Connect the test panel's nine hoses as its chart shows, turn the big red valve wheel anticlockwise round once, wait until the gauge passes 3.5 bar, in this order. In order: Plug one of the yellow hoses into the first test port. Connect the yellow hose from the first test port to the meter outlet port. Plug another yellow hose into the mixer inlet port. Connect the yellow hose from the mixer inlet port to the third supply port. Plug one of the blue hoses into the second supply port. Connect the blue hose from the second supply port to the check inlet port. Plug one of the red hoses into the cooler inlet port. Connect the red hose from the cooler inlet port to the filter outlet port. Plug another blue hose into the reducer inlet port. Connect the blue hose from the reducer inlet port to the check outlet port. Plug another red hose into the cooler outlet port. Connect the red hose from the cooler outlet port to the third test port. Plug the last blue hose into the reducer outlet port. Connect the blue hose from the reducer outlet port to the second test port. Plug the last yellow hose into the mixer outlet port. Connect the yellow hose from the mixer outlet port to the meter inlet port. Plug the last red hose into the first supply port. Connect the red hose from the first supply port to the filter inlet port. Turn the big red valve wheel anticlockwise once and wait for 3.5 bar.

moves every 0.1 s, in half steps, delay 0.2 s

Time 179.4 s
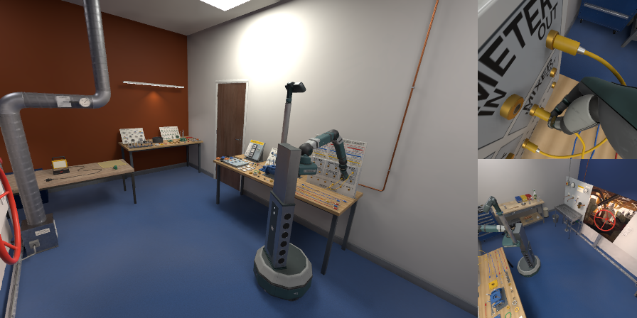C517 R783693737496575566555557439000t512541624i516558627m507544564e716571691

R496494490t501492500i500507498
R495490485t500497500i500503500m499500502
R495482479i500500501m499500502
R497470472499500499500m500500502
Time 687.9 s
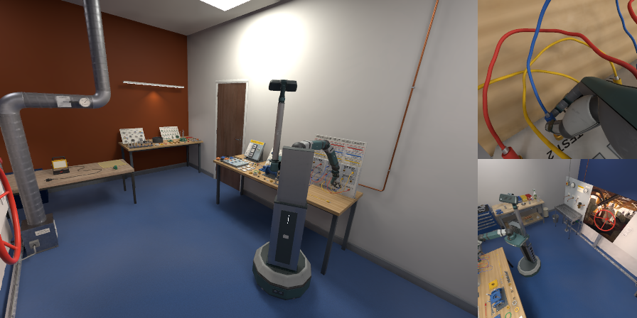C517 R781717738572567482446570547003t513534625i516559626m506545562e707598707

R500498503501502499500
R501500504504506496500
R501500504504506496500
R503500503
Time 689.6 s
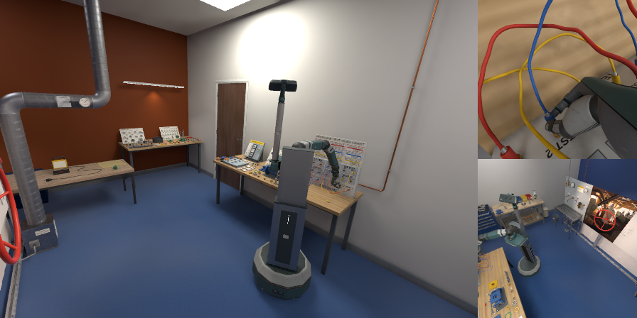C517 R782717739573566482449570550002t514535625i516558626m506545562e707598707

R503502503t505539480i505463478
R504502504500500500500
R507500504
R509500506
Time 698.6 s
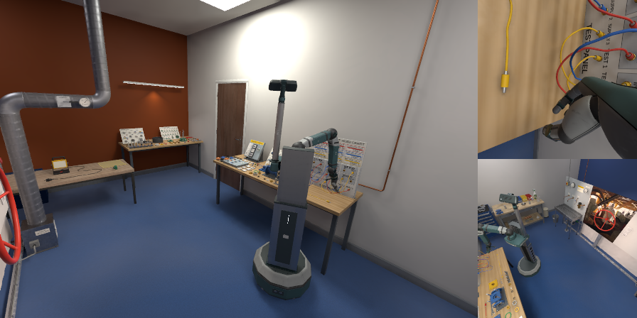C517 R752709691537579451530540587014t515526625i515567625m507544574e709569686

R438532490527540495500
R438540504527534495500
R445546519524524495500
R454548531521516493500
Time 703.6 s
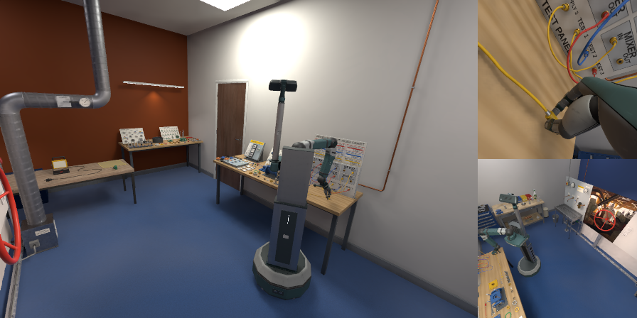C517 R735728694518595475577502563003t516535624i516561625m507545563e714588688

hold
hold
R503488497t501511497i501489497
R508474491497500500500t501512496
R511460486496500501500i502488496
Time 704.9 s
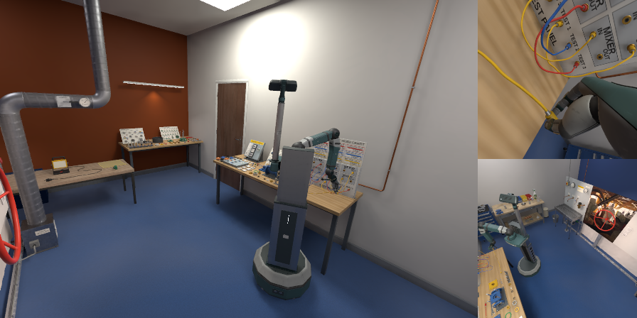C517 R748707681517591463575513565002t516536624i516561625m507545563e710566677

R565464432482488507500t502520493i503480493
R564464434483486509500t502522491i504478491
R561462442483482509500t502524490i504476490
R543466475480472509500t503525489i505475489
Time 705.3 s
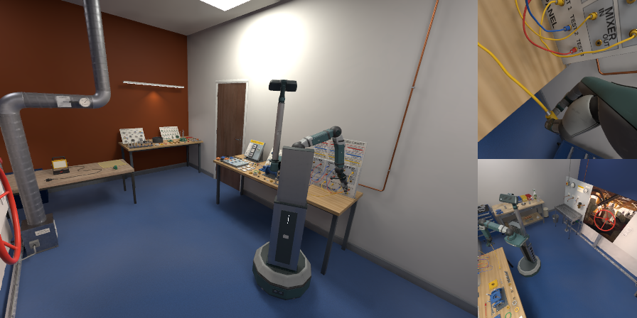C517 R762699666516586452568526569002t516536624i515561625m507545563e708561668

R520474514479460510500i502474488
R501480548480454509500t505521492i496477490
R490482565483452509500t506514496i501485495
R483486570483452509500t505511497i498488496
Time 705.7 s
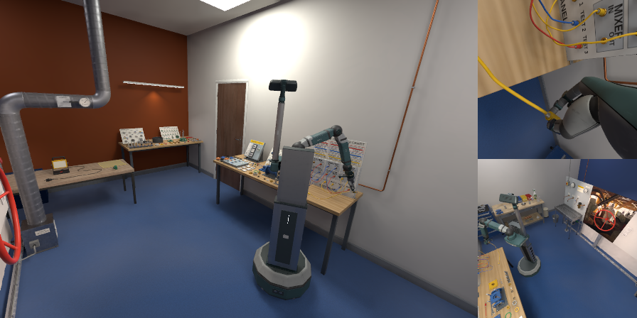C517 R772692661522580444550541577001t513537624i517561626m507545563e707559666

R481488571485452507500t506511496i495487495
R483486572485452507500i499488496
R483486572485452507500t503514495i502487496
R484488574485452507500
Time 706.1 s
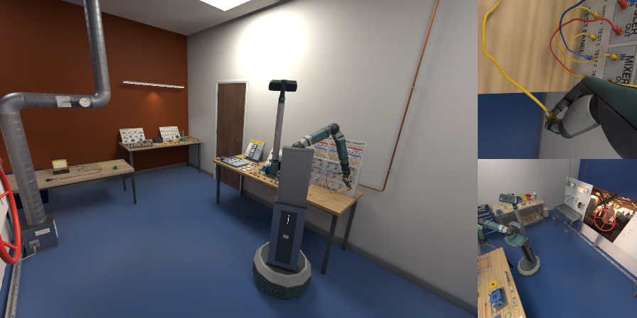C517 R769688675538574445517553583002t516536625i516561626m507545563e704556675

R484488574485452507500t500513496
R489488575486452506500t500516494i503484494
R497492578486452506500t500518493i503482493
R521504579489458506500t500521492i503479492
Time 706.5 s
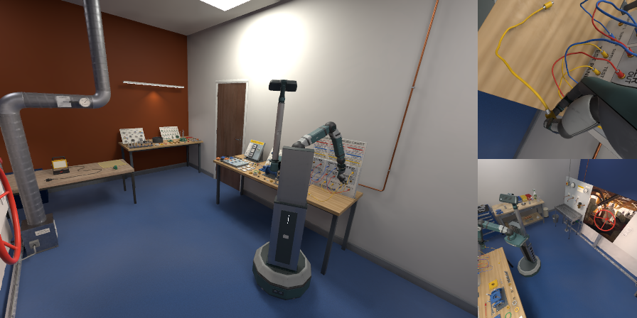C517 R766685691553571454484562576002t518536624i515561626m507545563e701554683

R544516578490466504500t501523491i504477491
R556524574494472503500t501525489i505475489
R562526568496478501500
R565524554496484501500
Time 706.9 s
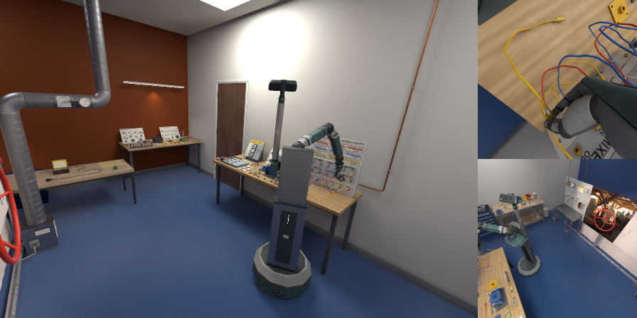C517 R771686709564570467459567561002t518536624i515561626m507545563e702559691

R566524536497490500500
R558520515
R547516498
R532510492500502500500
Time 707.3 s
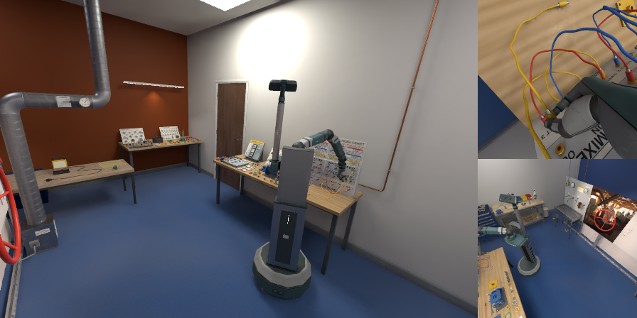C517 R785691721566570472450569553001t518537624i515561626m507545563e707574697

R520504494t499521492i504477491
R510502498501502499500t498514495i503484494
Rt497510497i502488496
Rt498511496
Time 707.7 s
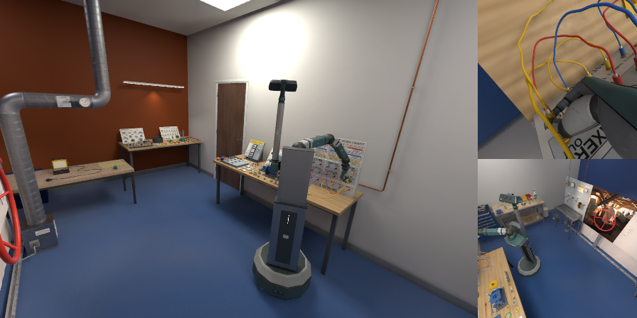C517 R793694720566570472450569553001t518537624i515561626m507545563e710582696

hold
Rt500512496
hold
hold
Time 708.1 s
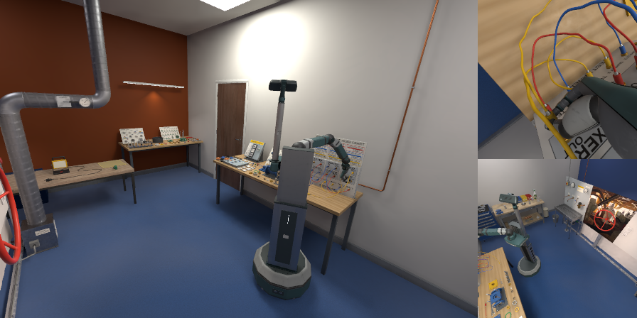C517 R793694720566569472451569554002t516536624i515561626m507545563e710583696

R501500501499498501500
R504500504499498504500
R509498506497498506500
R510498507496498507500
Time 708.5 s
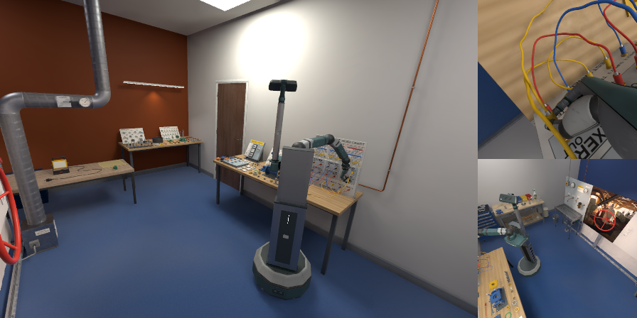C517 R793694720566570472450569553002t516536624i515561626m507545563e710583696

R509498508497498506500
R509500508
R507500507
R507500507
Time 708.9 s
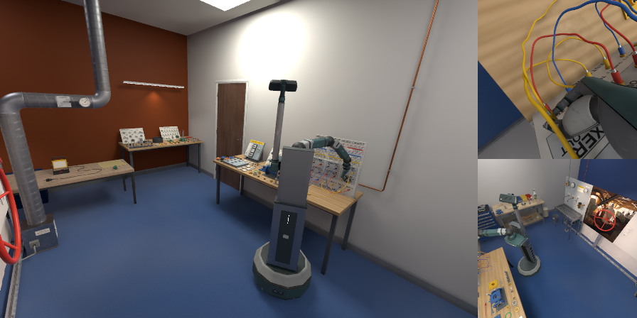C517 R795694722563572471446567551002t516536624i515561626m507545563e711588697

R509498506
R506500503
R503500503t500513496i502487496
R503500503t500512496
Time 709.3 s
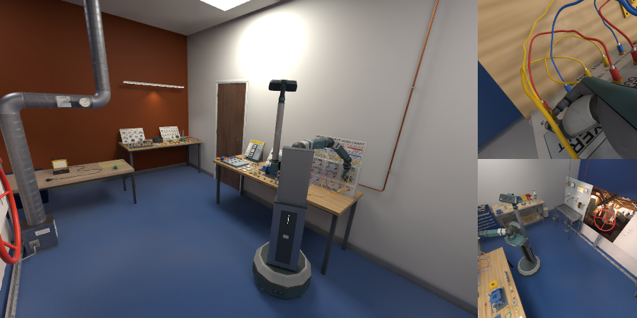C517 R797694723563572471446567551002t516536624i515561626m507545563e711591697

Rt500513496
Rt501516494i503484494
Rt500518493i503481493
Rt501521492i504479492
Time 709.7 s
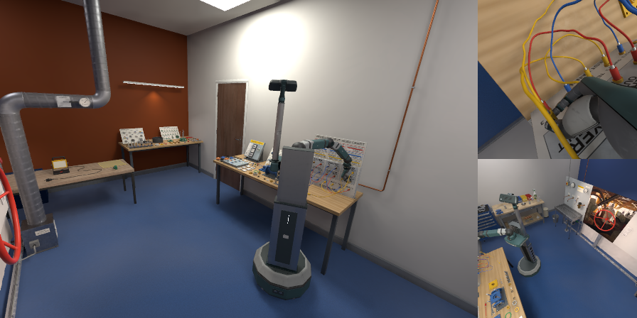C517 R797694723563572471446567551002t516536624i515561626m507545563e711592697

Rt501523491i504477490
Rt502531486i506469485
Rt503532484i506468483
R504498501t503536481i507464480
R506498503
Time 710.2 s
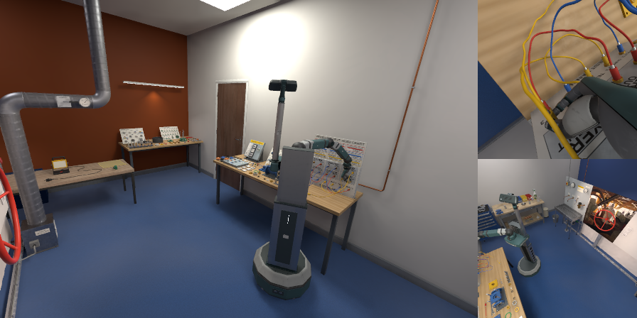C517 R797694723563572471446567551001t516536624i515561625m507545563e711591697

R507498504
Ri507464480
R509498506
R510498507
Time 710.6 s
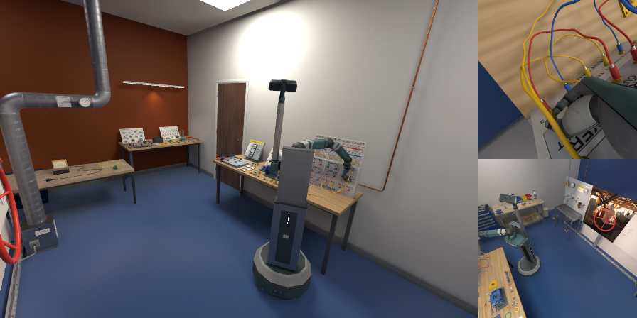C517 R798694724563572471446567551001t516537624i516561625m507545563e711592697

hold
R509498506
hold
hold
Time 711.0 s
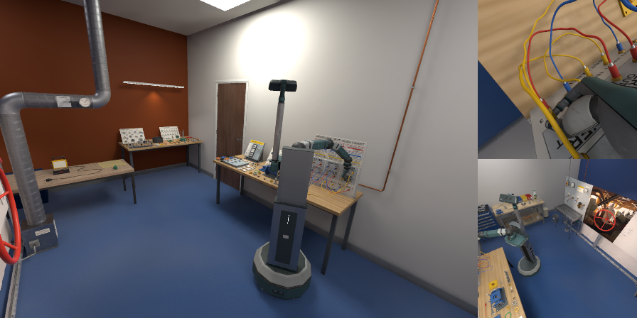C517 R798693724563572471446567551001t516537624i516561625m507545563e711594697

R503500503t503530485i506468484
R499500501t501513495i502486495
R497502500501498496500t500499500i500501500
R494504497503496491500t500498500i500503500
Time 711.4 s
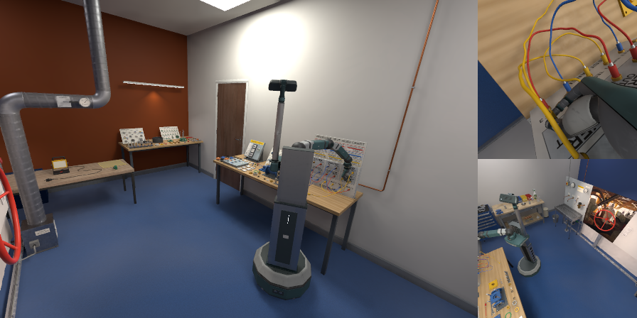C517 R798694724563572471446567551001t516537624i516561625m507545563e711593698

R489504492504494487500t500496500i500504500
R483506486504494484500
R480506483504492484500
R481506485504492484500t500497500i500499500m500499504
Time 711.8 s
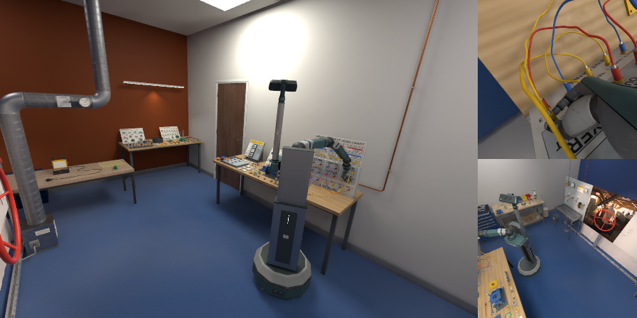C517 R797694723569568475450570551006t516533624i516564625m507545563e710585697

R489504492501494490500t499498500m500499506
Rt499498500
R500500500500500500500m500498505
Rm499498504
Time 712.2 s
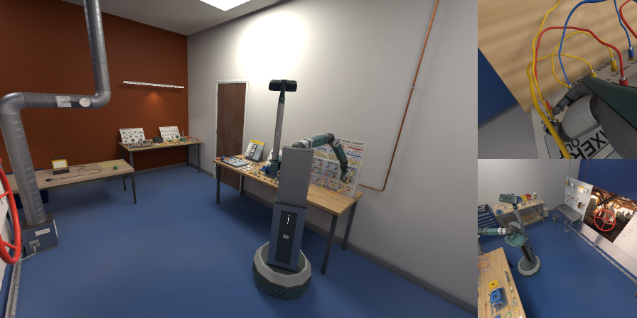C517 R794695721576561480454574550008t516531624i516565626m507544566e709580696

Rt500504500i500495500m499500505
hold
Ri500494500
Rt499503500i500494500
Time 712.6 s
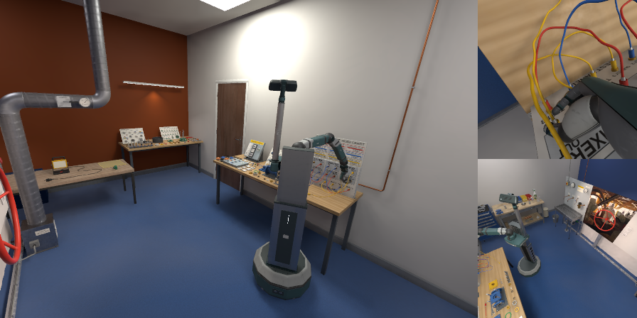C517 R794695721576561480454574550006t515532624i516562626m506542573e709580696

Rt500503500i501494500
Rt500503501i501494500
Rt500504500i500498499
Rt500501500i500497499
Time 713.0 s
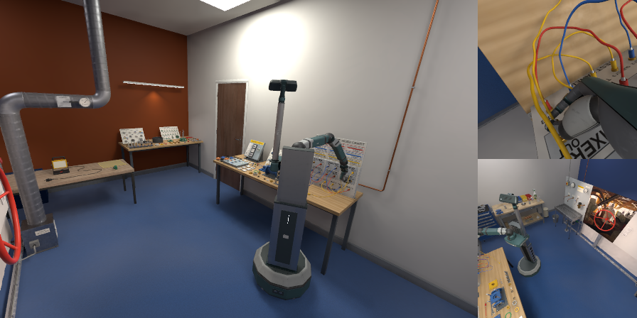C517 R794695721576561480454574550000t515535624i516557626m506543574e709580696

Rt500507498i501491497
Rt501511496i503486495m500500497
Rt501514495i503483494
Rm500500497
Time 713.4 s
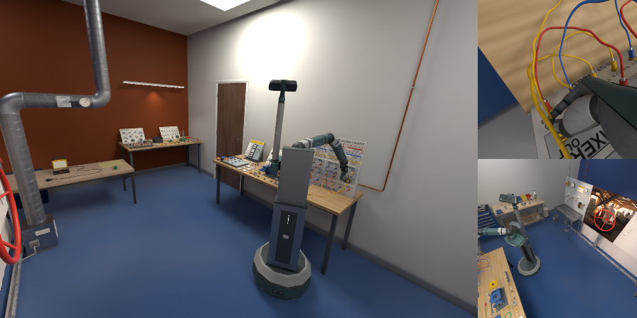C517 R794695721576562480454574550000t515536625i516554626m506543574e709580696

Rm500500497
Rm500500497
Rm500500497
R501500501m500500497
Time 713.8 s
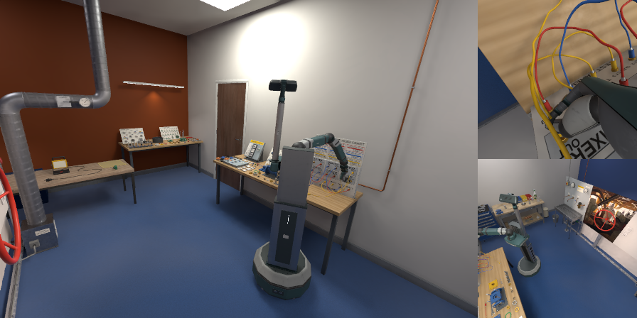C517 R794695721576562479454574550000t515536625i517553626m506543570e709580696

R506500506
R510498510m500500497
R513496513
R514494517m500501497
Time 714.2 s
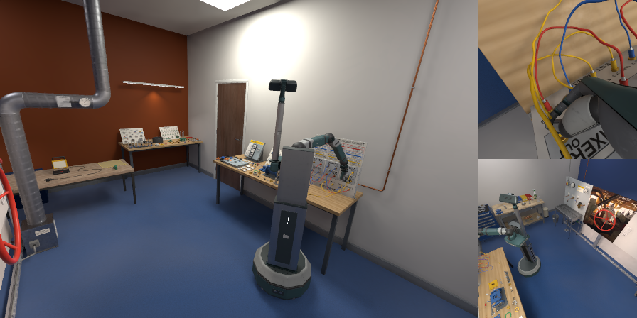C517 R794695721576562479454573550000t516536625i517553626m506544567e710581696

R516494518
R516494515
R516494512
R516496510
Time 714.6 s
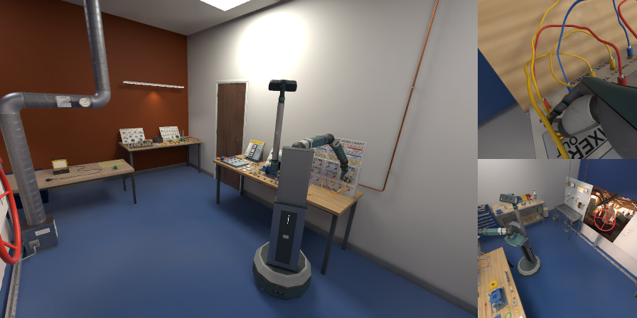C517 R795695722575562479453573550000t519537624i517553626m506544563e710582697

R514492511
hold
hold
hold
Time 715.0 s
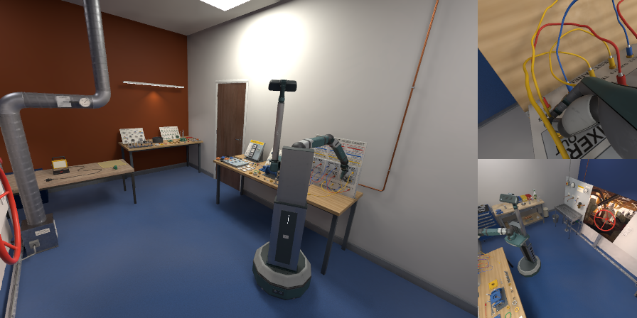C517 R796694723575563479453573550000t519537624i517554626m506545563e710583697

hold
hold
R510492507t497511496i501487495
R506492503t497503498i500497498m500499504
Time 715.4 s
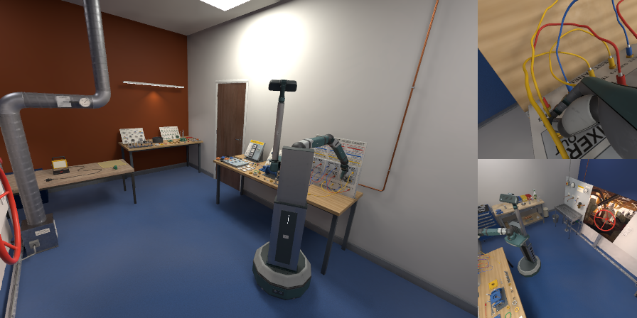C517 R796694723575563479453573550000t519537624i517554626m506545563e710583697

R501494501t497493500i499508499m500499508
R499494499t497490500i499512499m500499507
R493494499t497489500i499513499
R489494497t499494501m500500502
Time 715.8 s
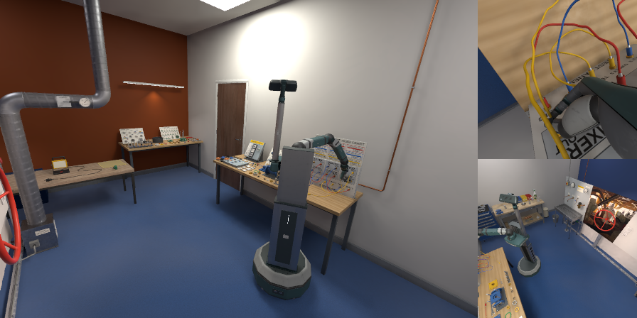C517 R796694723576562480453573550000t517536624i516556626m506544567e710582697

R484490499t499498500i499503500m500500502
R475486503500500500500m500500502
R455476518501498501500i500498501m500500502
R435470527501496501500m500500502
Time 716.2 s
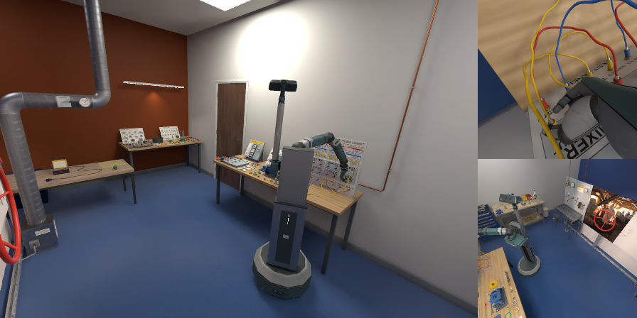C517 R793692723576562480454573550014t515526624i515568625m506543572e708576697

R442466508
R459462482
R474438478
R483412486
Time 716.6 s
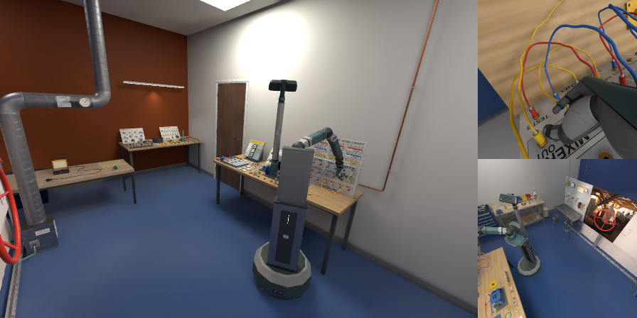C517 R782686726577562482453573550013t515527624i515567626m506543574e703567698

R484394502
R479390519501500501500
R461416546503500503500
R442448572506498503500
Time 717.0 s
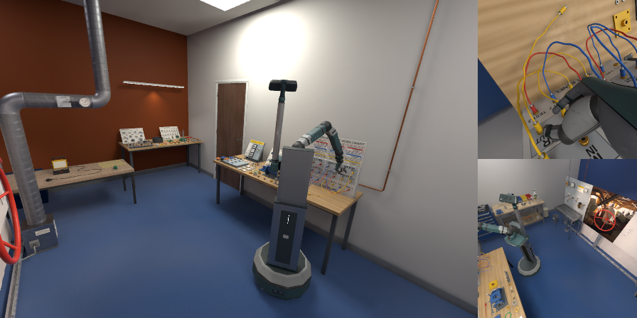C517 R777669723577562482453573550013t515527624i515567626m506543574e696552694

R429472588507496501500
R422488595509496503500
R420494595507496504500
R421494596507496504500
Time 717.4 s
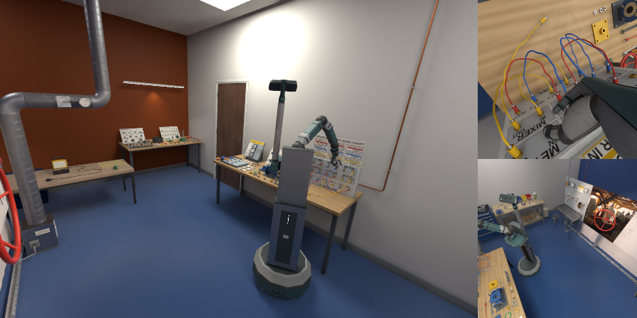C517 R766656737576563486451570552013t515527624i515567626m506543574e685542697

R421496596507496504500
R418496596509494503500
R415494596509494503500
R415494593507496504500
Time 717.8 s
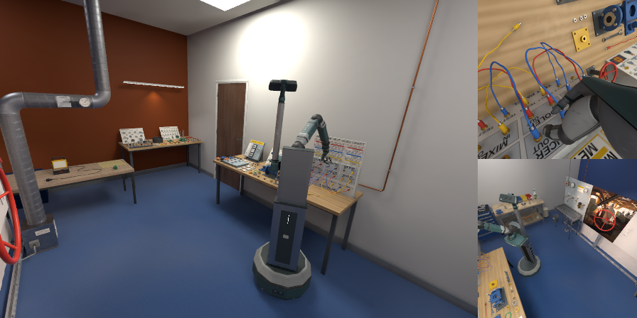C517 R748654757575566492448566554013t515527624i515567626m506543574e677541705

R408494586507496504500
R401494577506496506500
R391492564507496507500
R385492553509496506500
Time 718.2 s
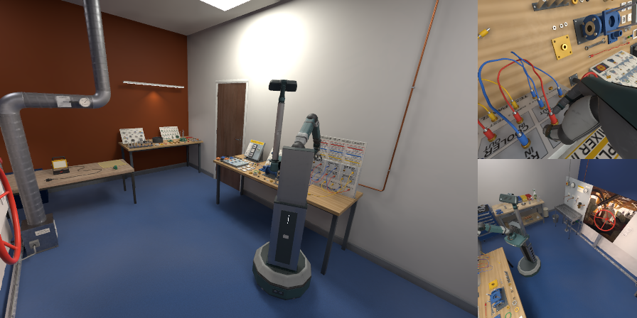C517 R730653777573568498444561556013t515527624i515567626m506543574e669540712

R383494549507494507500
R383494546507494507500
R383496546506496508500
R382494547506496508500
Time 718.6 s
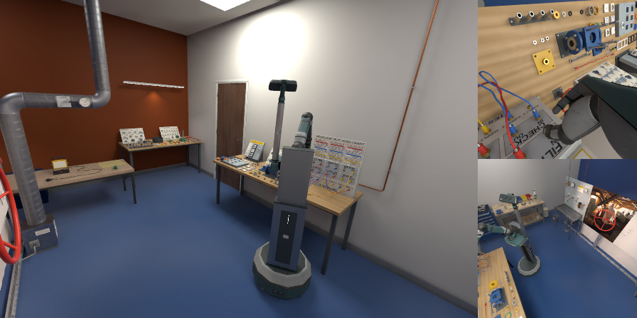C517 R706652789570572504439556557013t515527624i515567626m506543574e659538715

R381494546506494508500
R381494543506494508500
R380494537504496510500
R377494529504496510500
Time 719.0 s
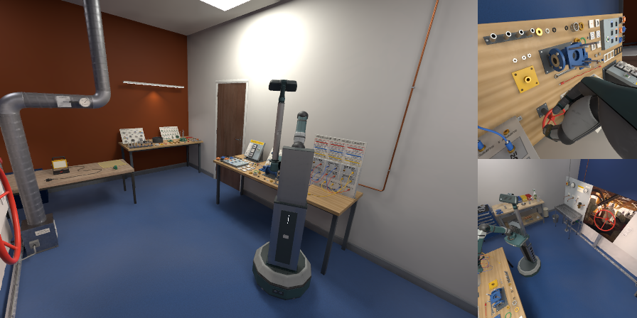C517 R681651799565575510434549557013t515527624i515567626m506543574e649536717

R376494513504496510500
R376492499504496510500
R374492489504494510500
R374494487503494511500
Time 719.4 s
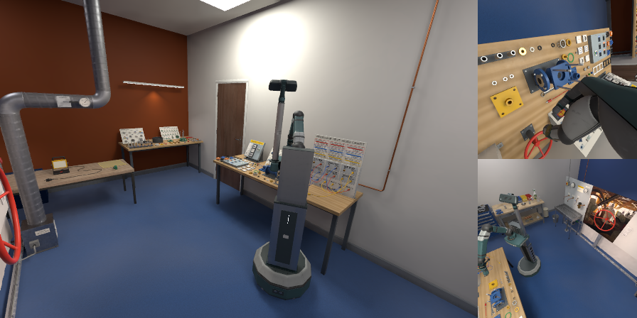C517 R655650805559579514429543556013t515527624i515567626m506543574e639535718

R374496484500496511500
R375494485500496511500
R374492484503494511500
R375494482502494513500
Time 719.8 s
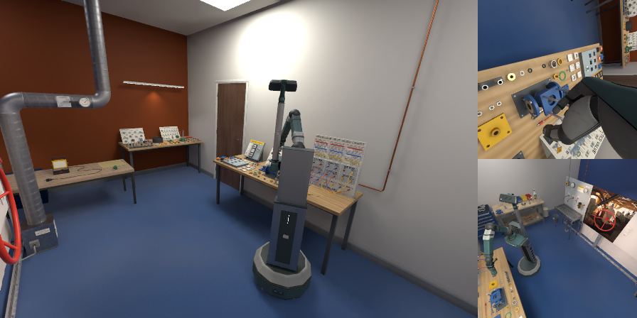C517 R628648802553583518424536554013t515527624i515567626m506543574e629533715

R375494477500496511500
R378494471499496513500
R382494458499496513500
R387492444499496513500
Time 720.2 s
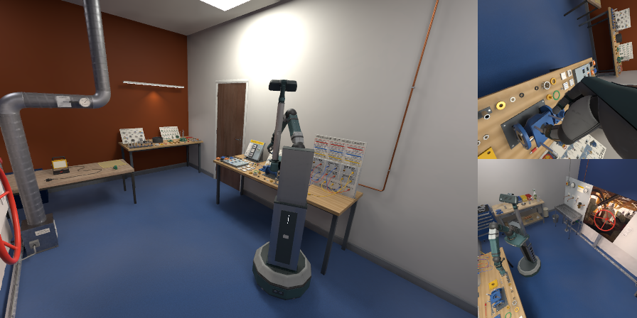C517 R602647798545587521419529552013t515527624i515567626m506543574e620532712

R393492433499496513500
R395494427497494511500
R397494425496494513500
R398494427496496513500
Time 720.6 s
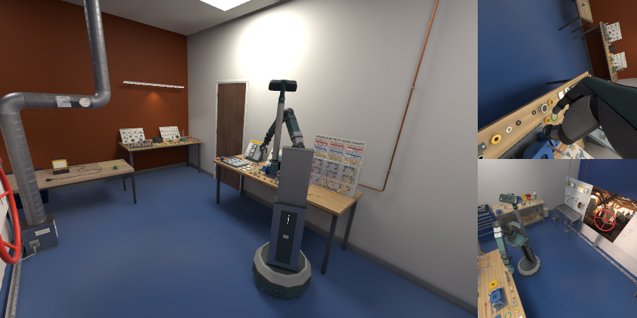C517 R578645787536591521416522549013t515527624i515567626m506543574e613530707

R398494424495494511500
R398492424495494511500
R401494421493496513500
R405494414493496513500
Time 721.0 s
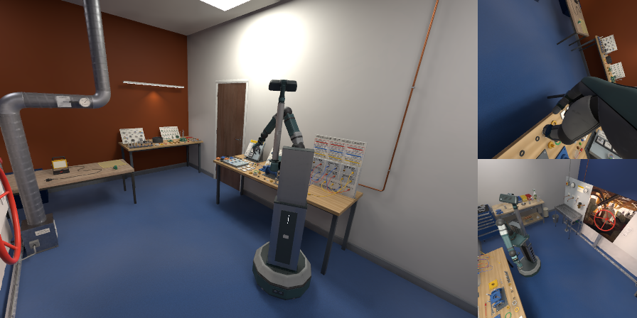C517 R556644771527594520412516544013t515527624i515567626m506543574e607528700

R418494404492494511500
R433494402493496510500
R461496434496498507500
R485498475
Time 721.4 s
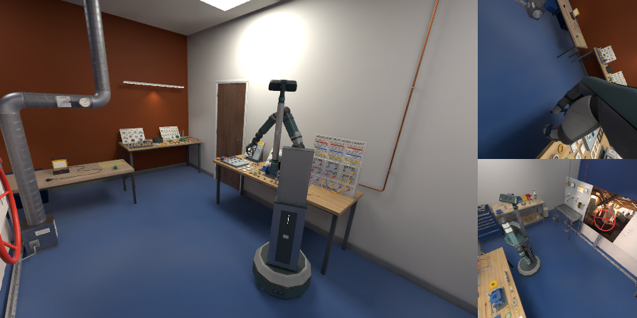C517 R536643753518597516409511540013t515527624i515567626m506543574e602527693

R496500496499500501500
hold
hold
hold
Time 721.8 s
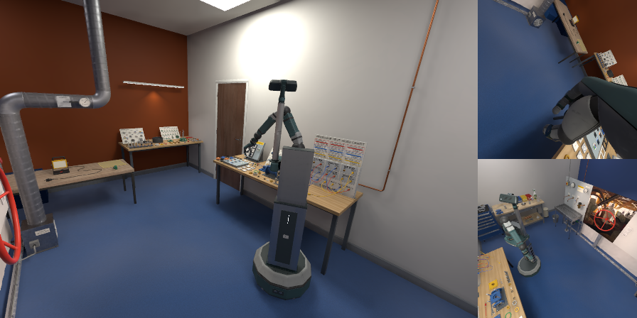C517 R532642745515598514408508539013t515527624i515567626m506543574e601526690

R478498454496498504500
R456494407492496509500
R450492388490494510500
R449492386490494510500
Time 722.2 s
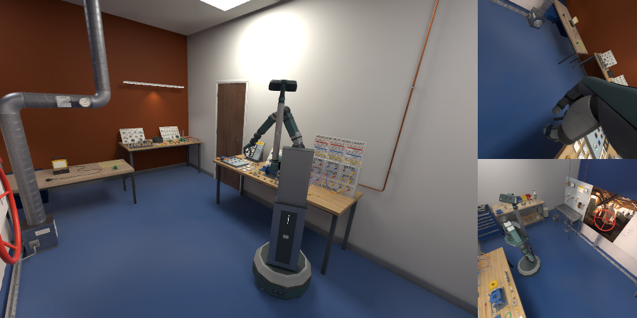C517 R529642741513598513408508539013t515527624i515567626m506543574e601526689

R450494391489494509500
R452494398489494509500
R456496407490494507500
R465496424492496506500
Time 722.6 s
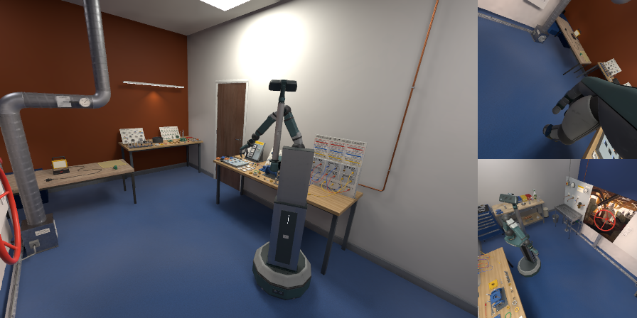C517 R519641718506600506406504534013t515527624i515567626m506543574e599525681

R475496445493498504500
R484498462496498501500
R491498478
hold
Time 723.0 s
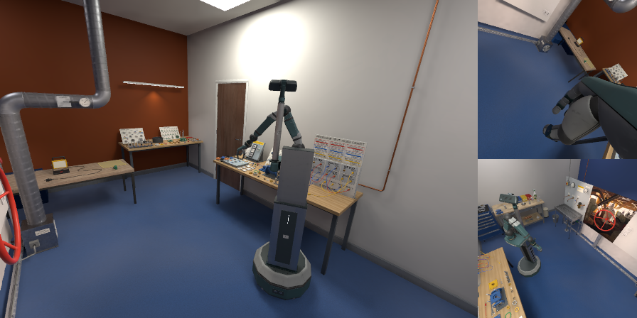C517 R511640702502600500405502531013t515527624i515567626m506543574e598525676

hold
hold
B499500499
R500500500500500500500 B495500493
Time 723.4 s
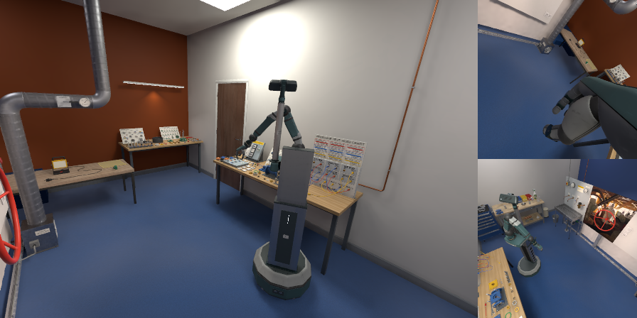C517 R510640699502600499405502530013t515527624i515567626m506543574e597525676

B488500481
B479501467
B471501454
R501500499 B464502445
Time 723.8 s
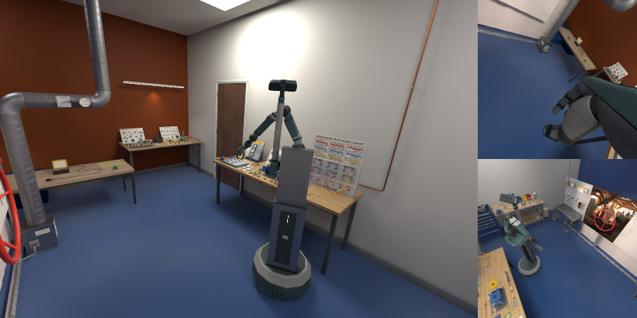C517 R511640700502600499406502534013t515527624i515567626m506543574e597525674

R500500500 B458502436
B454503431
R500500500 B452503426
B451503426
